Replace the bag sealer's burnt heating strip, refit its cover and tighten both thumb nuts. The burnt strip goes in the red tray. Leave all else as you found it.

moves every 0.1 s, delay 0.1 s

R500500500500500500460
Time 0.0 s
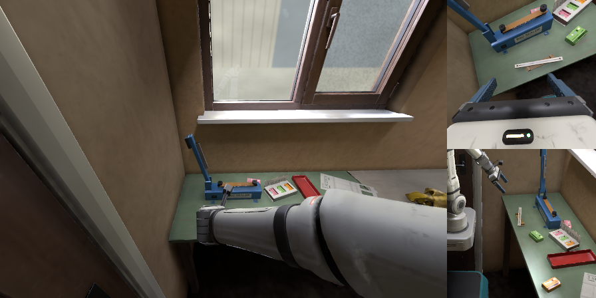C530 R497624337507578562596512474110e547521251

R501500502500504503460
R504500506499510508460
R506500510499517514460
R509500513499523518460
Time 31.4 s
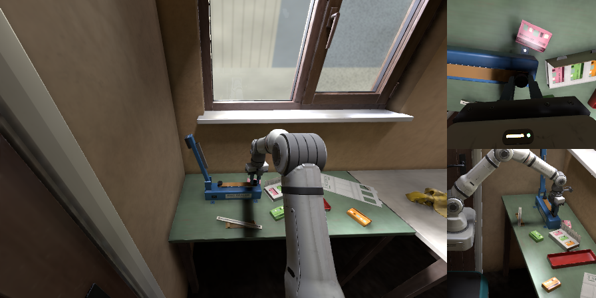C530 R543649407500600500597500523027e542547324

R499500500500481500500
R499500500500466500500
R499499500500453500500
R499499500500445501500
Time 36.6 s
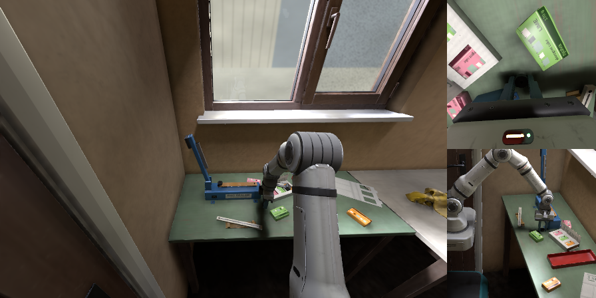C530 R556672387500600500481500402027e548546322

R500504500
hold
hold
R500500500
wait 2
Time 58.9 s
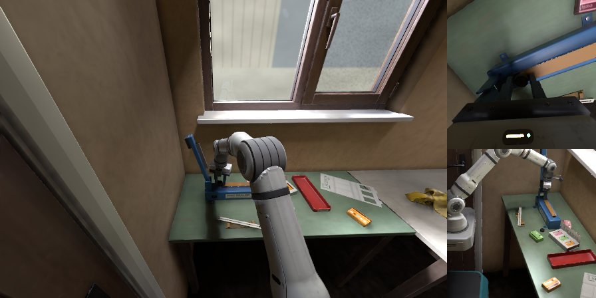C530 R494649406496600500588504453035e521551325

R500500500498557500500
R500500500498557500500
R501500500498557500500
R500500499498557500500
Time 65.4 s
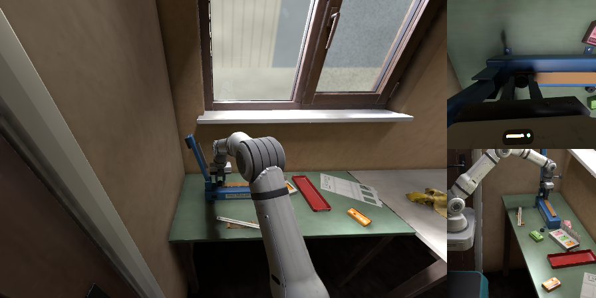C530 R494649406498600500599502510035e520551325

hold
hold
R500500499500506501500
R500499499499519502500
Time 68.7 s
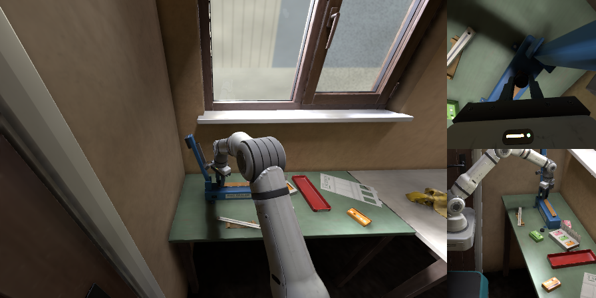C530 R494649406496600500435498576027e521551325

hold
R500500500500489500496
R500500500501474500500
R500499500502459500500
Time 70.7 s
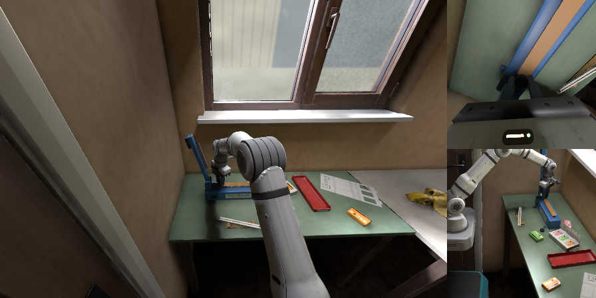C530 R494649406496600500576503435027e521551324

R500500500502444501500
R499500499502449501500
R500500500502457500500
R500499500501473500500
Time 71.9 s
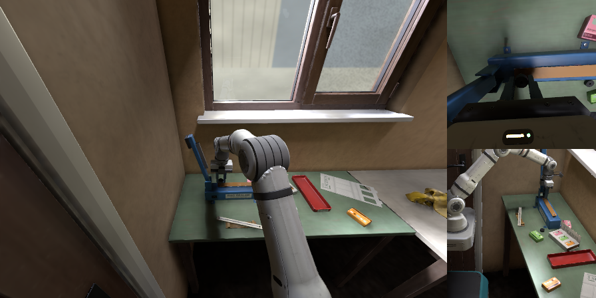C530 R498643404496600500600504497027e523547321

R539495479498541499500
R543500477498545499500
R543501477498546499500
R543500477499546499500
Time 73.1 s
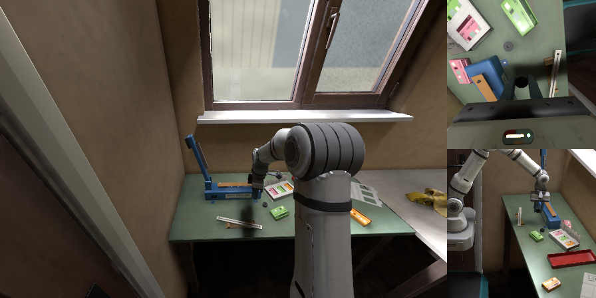C530 R540652381499600500458500409027e541535307

R502535499499546499500
R500537499500546499500
R500535500500543499500
R500529500500534499500
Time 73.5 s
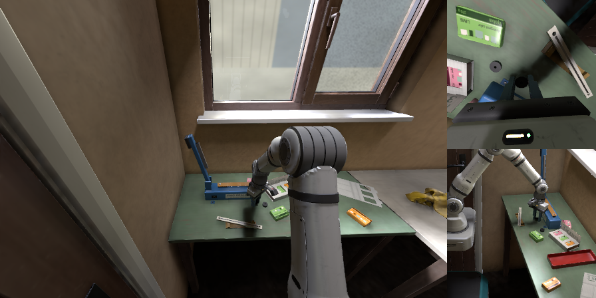C530 R540666381500600500413500450027e541540315

R500522500500523500500
R500515500500512500500
R500509500
R500505500
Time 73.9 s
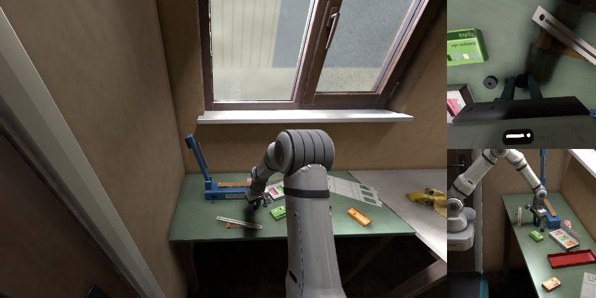C530 R540672381500600500407500464027e541543319

hold
hold
R500500500500500500500
hold
hold
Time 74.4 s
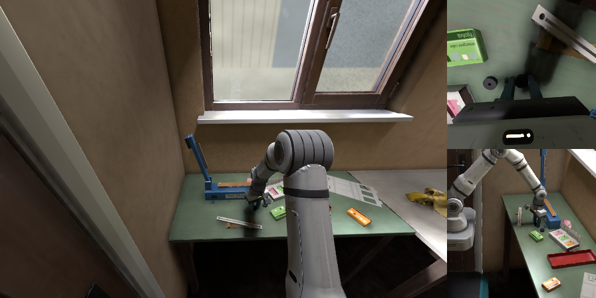C530 R540672381500600500407500464027e541543319

hold
R500500500500500500517
hold
hold
hold
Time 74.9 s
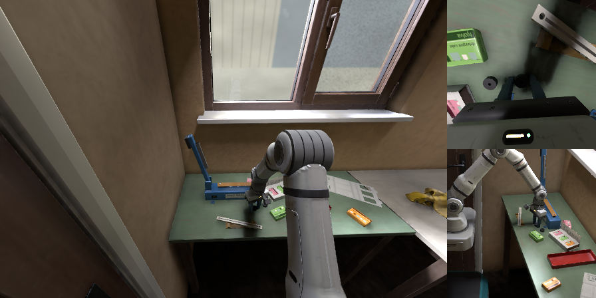C530 R540672381500600500407500464044e541543319

hold
hold
R500498500500501501500
R499493500500504502500
R498484500499509504500
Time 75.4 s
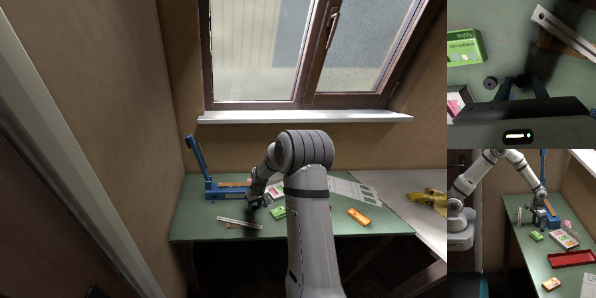C530 R540670381498600500405498468044e541543318

R497469499499516508500
R497456500498523511500
R496449501496529514500
R494452505493532516500
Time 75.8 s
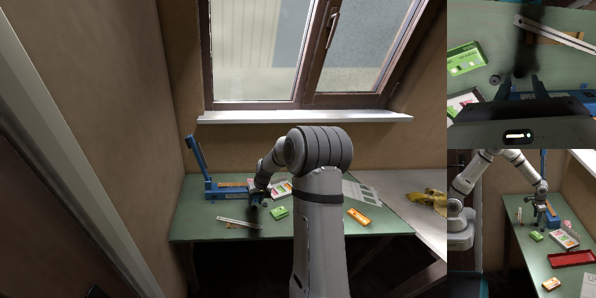C530 R539655382485599500401485495044e544537311

R492461509491534517500
R491472514489534517500
R489481517487533517500
R489488520485532517500
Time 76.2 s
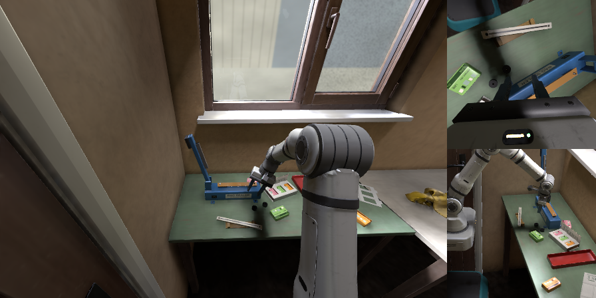C530 R535642387459591499420465549044e548537310

R488491521483532516500
R488494522481531516500
R487496523480529517500
R487498524478528517500
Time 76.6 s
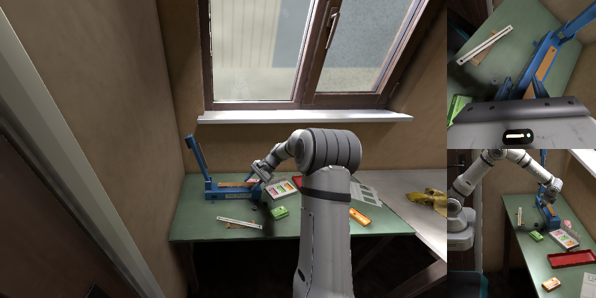C530 R530640395441580498452467582044e552543318

R487498524476527516500
R485500522476525515500
R480506519478521514500
R478512515482516512500
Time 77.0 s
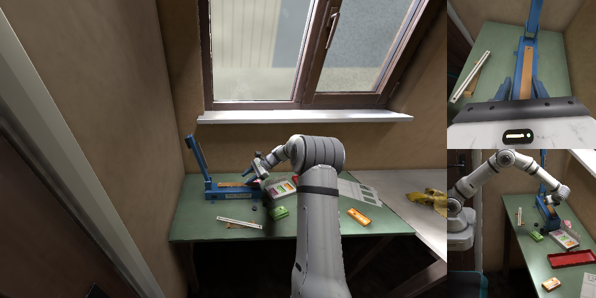C530 R524640404424565498489491599044e554553328

R481514508490508507500
R487510502497503502500
hold
R498501500500500500500
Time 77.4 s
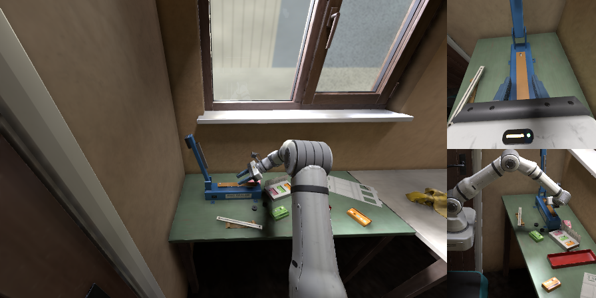C530 R518645406420560498497500600044e553556332

hold
hold
R500503499500500500497
R501508499
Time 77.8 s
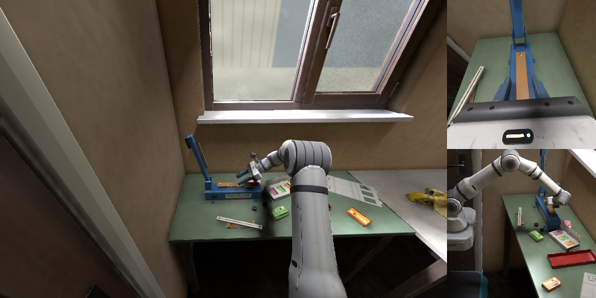C530 R518645406420560498497500600044e553557332

R501513500500500499500
R501515501
R500513500501501499500
R500511500
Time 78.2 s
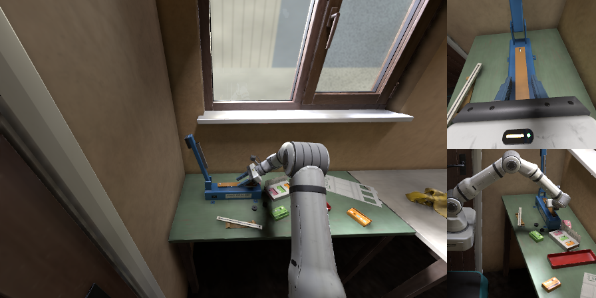C530 R519651406421561498497500600041e554559334

hold
hold
hold
hold
hold
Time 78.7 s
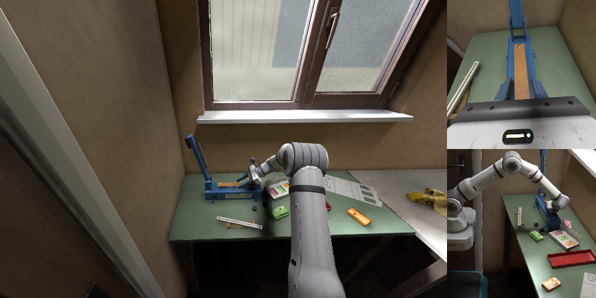C530 R519652406421561499498499600041e554559334

R500500500500500500483
hold
hold
hold
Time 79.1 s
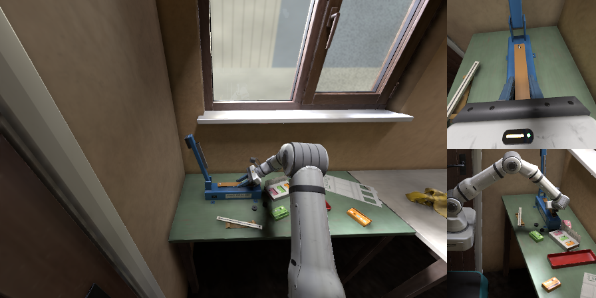C530 R519652406421561499498499600029e554559334

R500499499
R500495499500500500495
R500489500
R500480499
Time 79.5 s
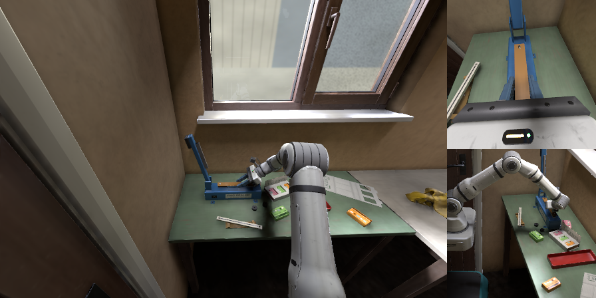C530 R519649406421561499498499600028e553558333

R498476495
R491480479
R483489462
R475495452
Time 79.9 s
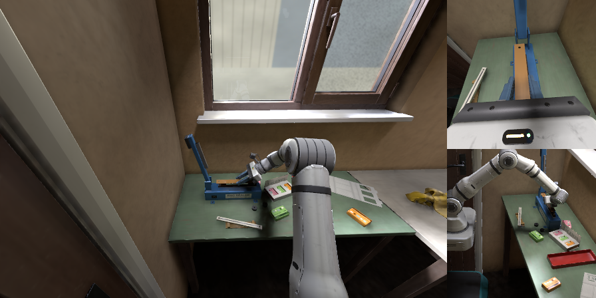C530 R515643399421561499498499600028e551550326

R471499453
R471509460
R474520468
R484532481
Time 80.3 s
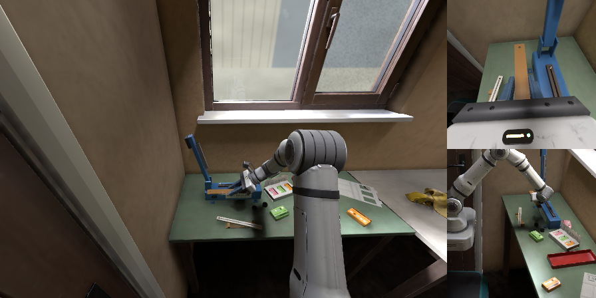C530 R503648381421561499498499600028e546543319

R494540493
R500544500
R500543500
R500535500
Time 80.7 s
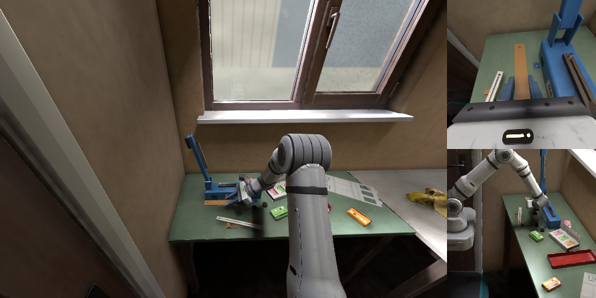C530 R502665380421561498498500600028e546551327

R500526500
R501517500
R500511500
R500505500
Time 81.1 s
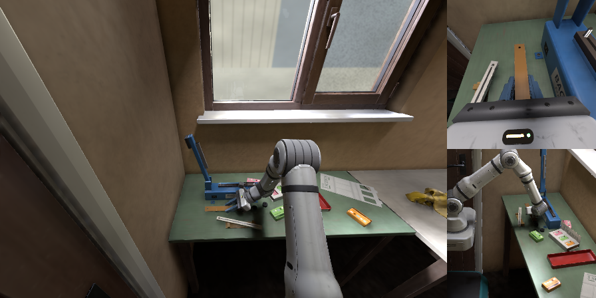C530 R503671380421561498498500600028e546556332

hold
hold
R500500500500500500500
hold
hold
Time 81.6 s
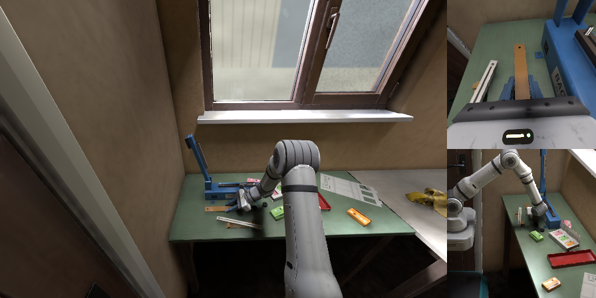C530 R503671380421561498498500600028e546556332

hold
R500500500500500500512
hold
hold
hold
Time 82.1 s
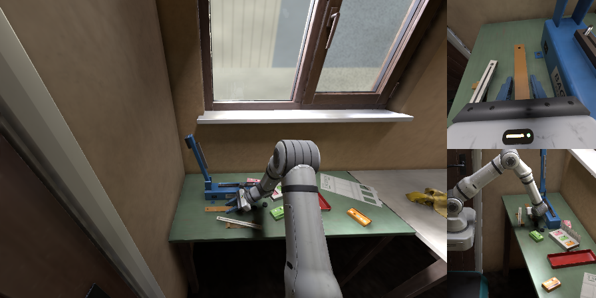C530 R503671380421561498498500600040e546556332

R500498499
R500494500
R500484500500500499500
R500469500
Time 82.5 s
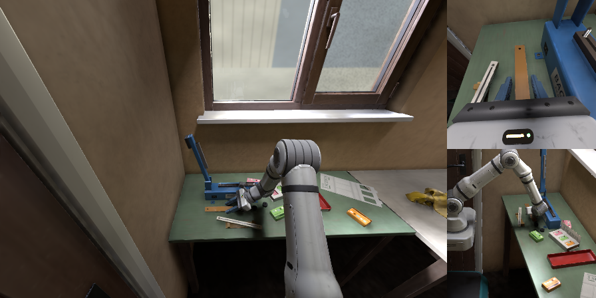C530 R503669380421561498498500600040e546554330

R500455500
R500445500
R504445506
R512454519
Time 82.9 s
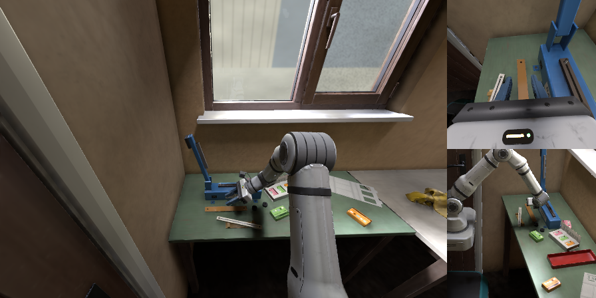C530 R503649381421561499498500600040e545544319

R522469534
R528485545
R530497547
R527507543
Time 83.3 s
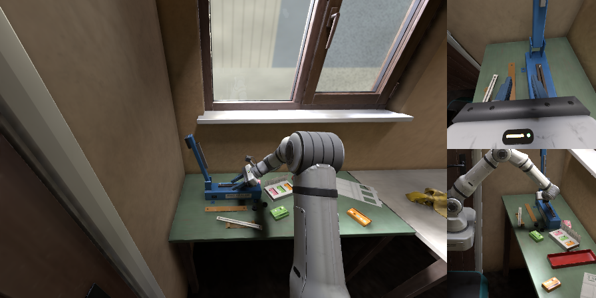C530 R515641399421561498498500600040e550548324

R521512533500500500500
R511515519
R503513507500500500500
hold
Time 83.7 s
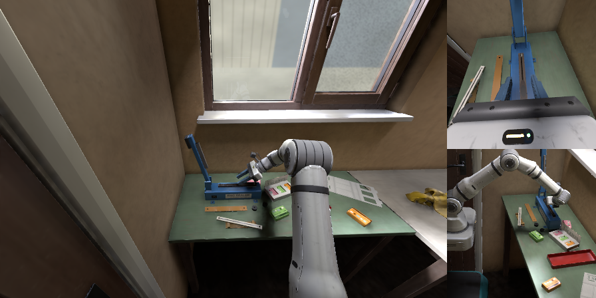C530 R519646406421561498497501600040e553557332

hold
hold
hold
R500503500500500500489
R500506500
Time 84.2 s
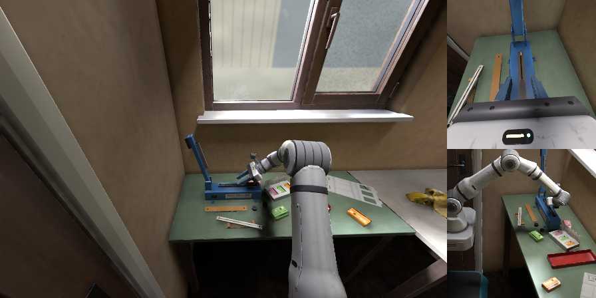C530 R519646406421561498498500600040e553557332

R500511500
R500513499
R500512499
R500509500
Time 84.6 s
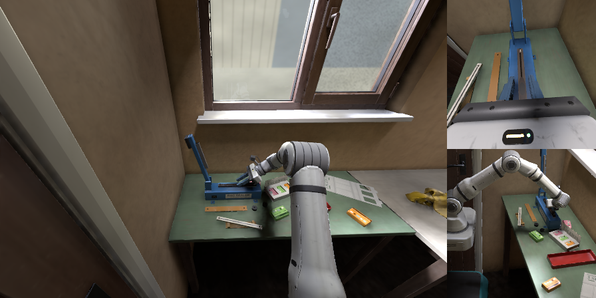C530 R519651406421561498497500600029e553559334

hold
hold
hold
hold
hold
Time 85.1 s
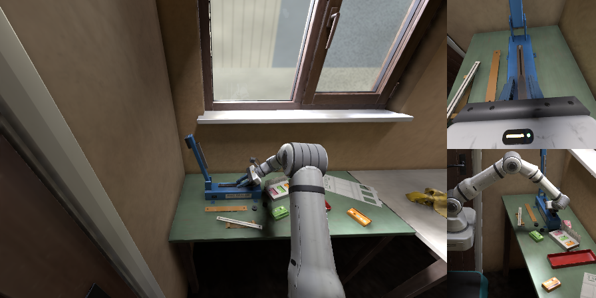C530 R519652406421561498498500600029e553560334

R500500500501501500483
hold
R500500499500500500500
hold
hold
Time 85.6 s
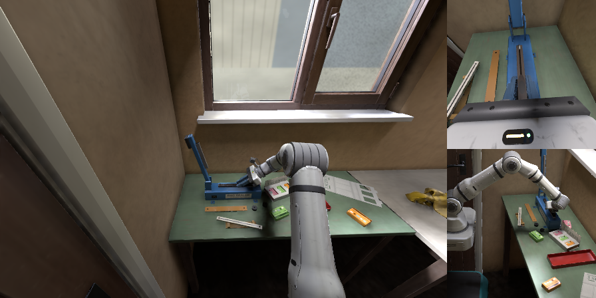C530 R519652406421561499498500600017e554559334

R500500500
R500497500500500500495
R500492500
R500486500
R500482499
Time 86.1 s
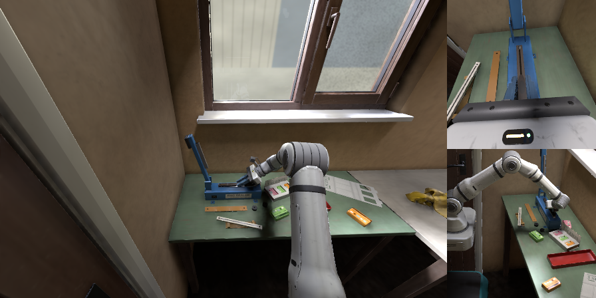C530 R519649406421561499498500600016e553558333

R503477500500501500500
R508471500500503500500
R521473501500508501500
R539485502500515501500
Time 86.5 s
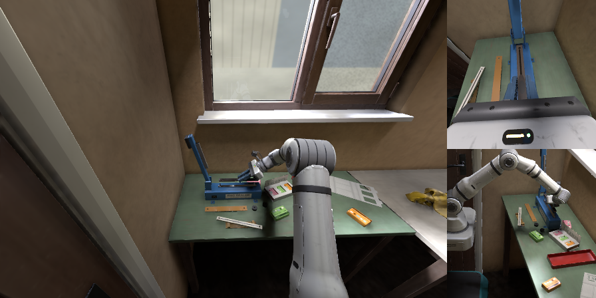C530 R522639406421561502503500600016e555553328

R554496503500521501500
R559501503500523500500
R559501503500524500500
R560501503500524500500
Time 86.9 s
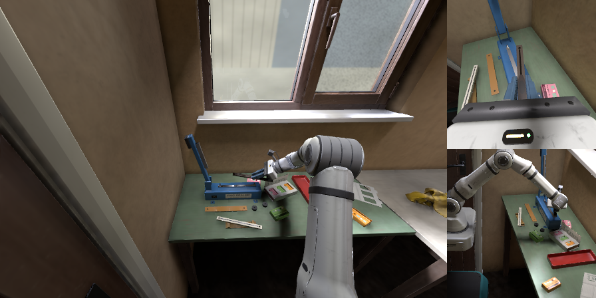C530 R545639408425561526533500594016e564548321

R561501503500523500500
R561501503500523500500
R560501503500523500500
R561501503500524500500
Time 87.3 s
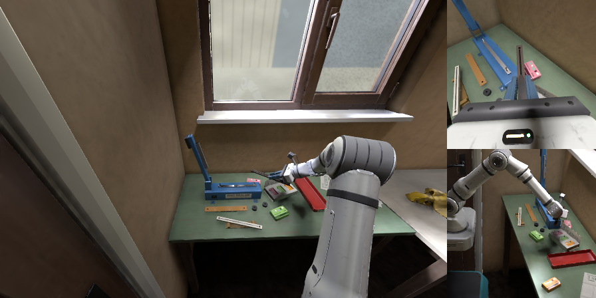C530 R572639409439560551565500576016e572546315

R561501503500524500500
R561501502500524500500
R562500502500523500500
R562500501500523500500
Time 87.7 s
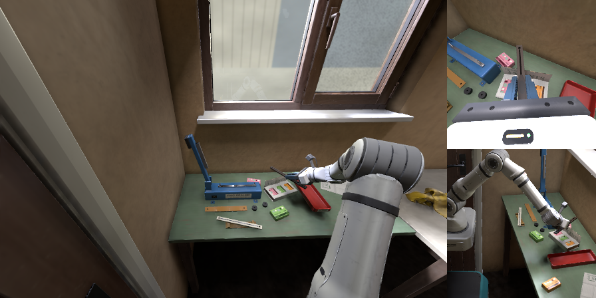C530 R594640409456560567584501555016e579546310

R561503502500523500500
R559506501500523499500
R554515501500523499500
R545526501500521500500
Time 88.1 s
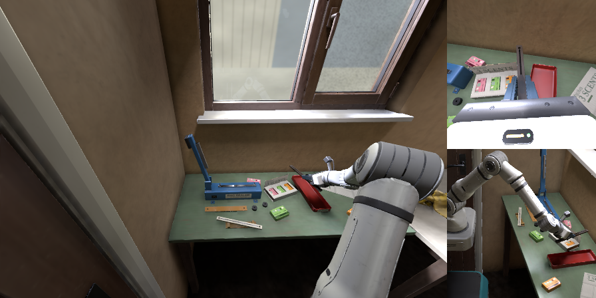C530 R618642410479560577597501526016e585548309

R531536501500517500500
R517541501500513500500
R507536500500509499500
R502526501500506499500
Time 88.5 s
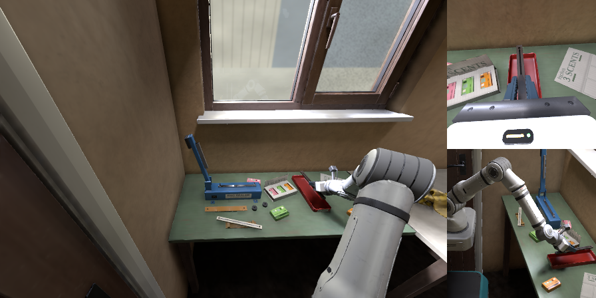C530 R627657410494560580600501506016e589554313

R501514500500503500500
R499506500
hold
hold
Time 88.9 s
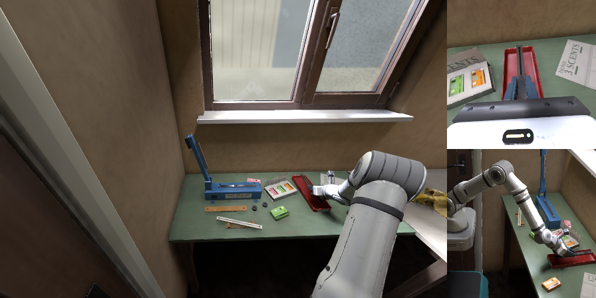C530 R627661410497560580600501504016e590556315

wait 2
R500501499
R499503498501499499500
R499505498
R499505498
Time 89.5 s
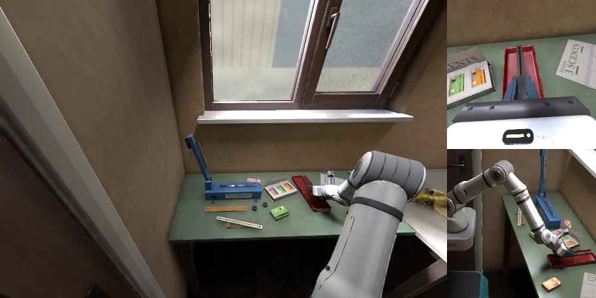C530 R627662409496560580600500505016e590557315

R500505499
R500506500
R500506500
R500506500
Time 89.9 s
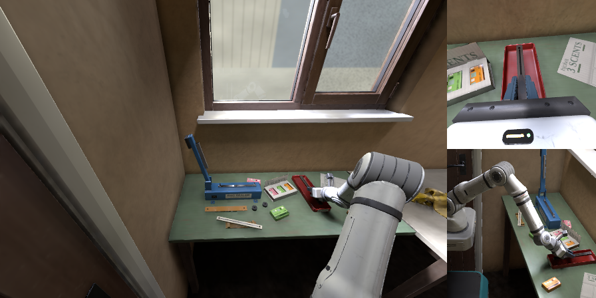C530 R627665409496560580600500505016e591558316

R500505500
R500506500
R500506500
R500506500
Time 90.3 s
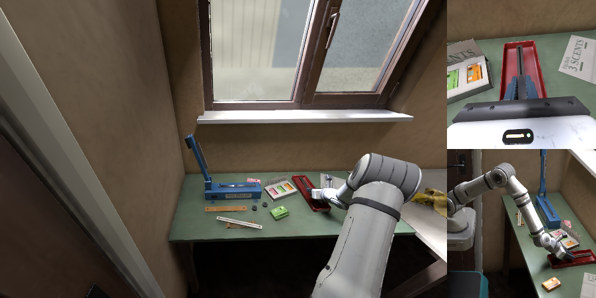C530 R627667409496560580600500505016e592560317

R500505500
R500505500
R500506500
R500506500
